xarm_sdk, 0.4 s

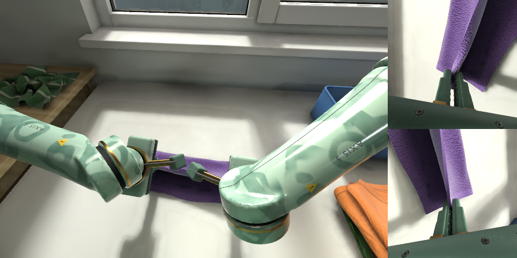R 452 -64 61, 57 -4 -82, 82 -5 57, 3. L 481 135 61, 58 -3 -82, -81 6 -58, 7. Base. Head 6 46. Camera 228 8 460, 69 7 -72, 10 -99 0
right.set_servo_cartesian([451.9, -63.6, 61.2, 145.1, 0.1, 86.1])
right.set_gripper_position(23)
left.set_servo_cartesian([481.4, 134.9, 60.9, -144.6, 0.7, -93.8])
left.set_gripper_position(55)
base.move(0.0, 0.0, 0.0)
head.move(5.8, 45.9)

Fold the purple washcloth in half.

right.set_servo_cartesian([436.1, -63.7, 34.1, 140.8, 0.4, 86.0])
right.set_gripper_position(1)
left.set_servo_cartesian([467.1, 136.4, 34.8, -140.8, 1.0, -93.8])
left.set_gripper_position(47)
base.move(0.0, -0.2, 0.0)
head.move(5.9, 45.8)
